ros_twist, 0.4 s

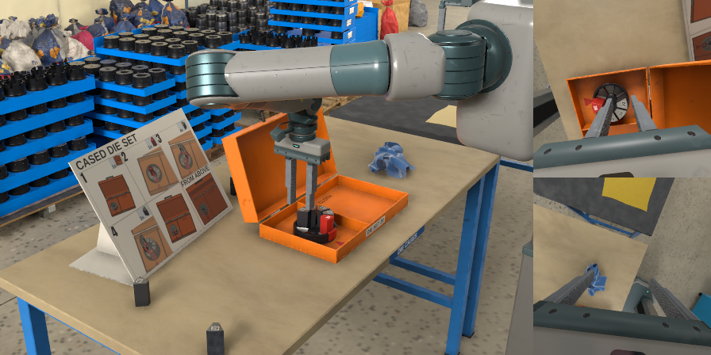R 470 -500 1159, 0 0 -100, -94 -35 0, 128. L 449 223 893, 0 0 -100, 98 17 0, 42. Base. Camera -526 1278 1589, 66 -63 -40, -69 -72 0

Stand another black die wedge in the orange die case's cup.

right_twist: {linear: {x: -0.001, y: 0.002, z: 0.001}, angular: {x: 0.00, y: 0.00, z: 0.00}}
right_gripper: {position: 0.128}
left_twist: {linear: {x: 0.010, y: 0.245, z: 0.035}, angular: {x: 0.00, y: -0.01, z: 0.22}}
left_gripper: {position: 0.042}
cmd_vel: {linear: {x: 0.000, y: 0.000}, angular: {z: 0.000}}
